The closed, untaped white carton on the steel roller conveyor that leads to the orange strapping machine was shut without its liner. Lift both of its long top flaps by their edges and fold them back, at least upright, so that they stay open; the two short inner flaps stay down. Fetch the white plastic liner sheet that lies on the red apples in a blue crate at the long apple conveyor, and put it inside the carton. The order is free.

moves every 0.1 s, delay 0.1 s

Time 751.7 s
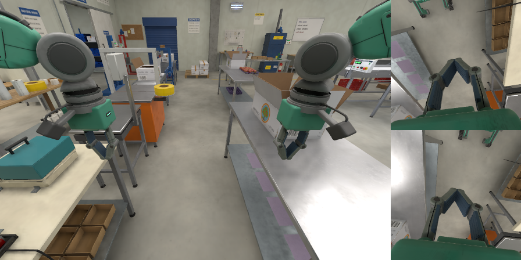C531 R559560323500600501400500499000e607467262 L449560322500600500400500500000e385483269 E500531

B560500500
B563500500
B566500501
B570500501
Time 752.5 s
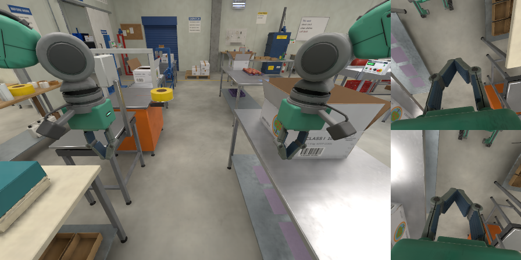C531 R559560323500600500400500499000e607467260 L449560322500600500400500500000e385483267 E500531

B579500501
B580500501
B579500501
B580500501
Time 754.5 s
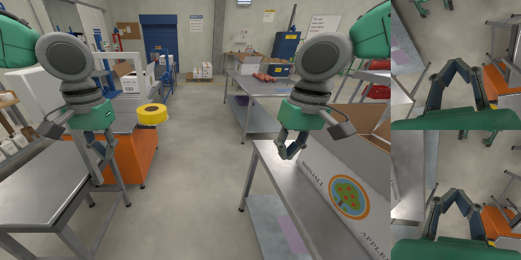C531 R559560323500600500400500499000e607467261 L449560322500600500400500500000e385483268 E500531

B523500501
B517500500
B512500500
hold
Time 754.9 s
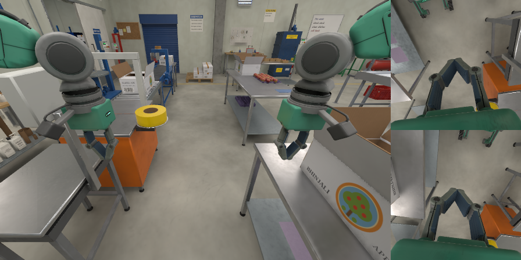C531 R559560323500600500400500499000e607467263 L449560322500600500400500500000e385483269 E500531

B503500500
B505500500
B511500500
B516500500
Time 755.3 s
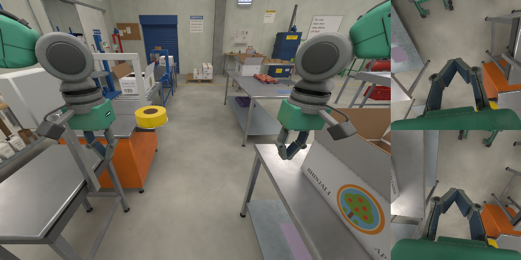C531 R559560323500600501400500499000e607467264 L449560322500600500400500500000e385483271 E500531

B522500500
B527500500
B533500500
B538500500
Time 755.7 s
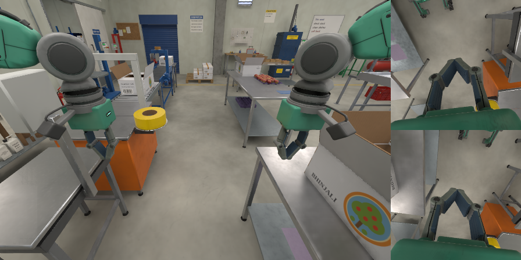C531 R559560323500600500400500499000e607467263 L449560322500600500400500500000e385483269 E500531

B543500501
B547500501
B552501501
B556501500
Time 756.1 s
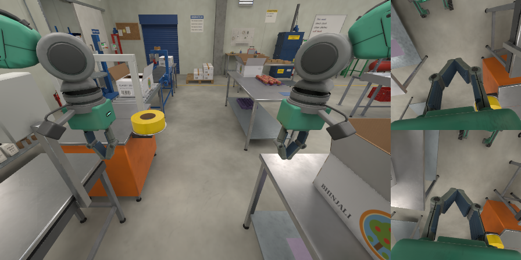C531 R559560323500600500400500499000e607467262 L449560322500600500400500500000e385483268 E500531

B560500500
B563500501
B567500501
B570500501
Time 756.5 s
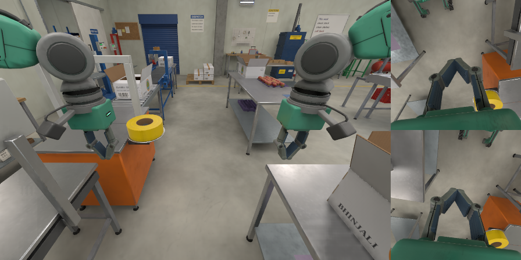C531 R559560323500600500400500499000e607467261 L449560322500600500400500500000e385483268 E500531

B572500500
B574501501
B577501501
B578500501
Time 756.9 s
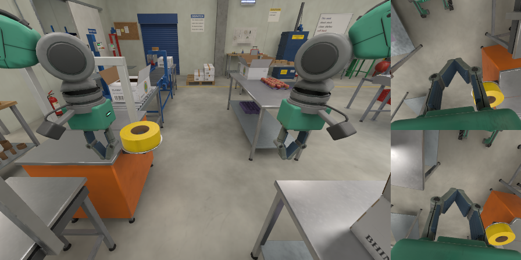C531 R559560323499600500400499499000e607467260 L449560322500600500400500500000e385483267 E500531

B579500500
B580500501
B579500501
B579500501
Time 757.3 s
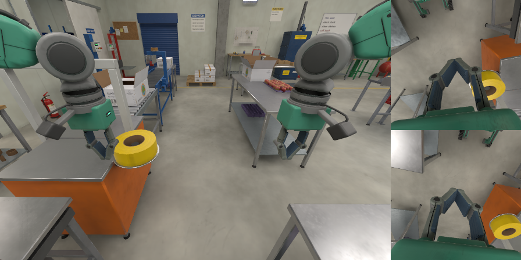C531 R559560323500600500400500499000e607467259 L449560322500600500400500500000e385483266 E500531

B579501500
B579501501
B577500501
B575500501
